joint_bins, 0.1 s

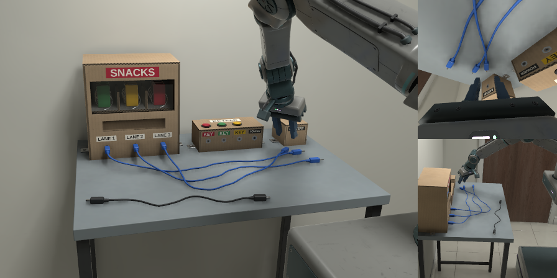R joints -30 63 -43 85 30 26 34, 724 -43 63, 34 -36 -87, 73 69 0, 32. Torso joints 567. Camera -286 460 441, 90 -26 -34, -26 -96 3

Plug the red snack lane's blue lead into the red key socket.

128 129 127 128 128 129 129 73 128
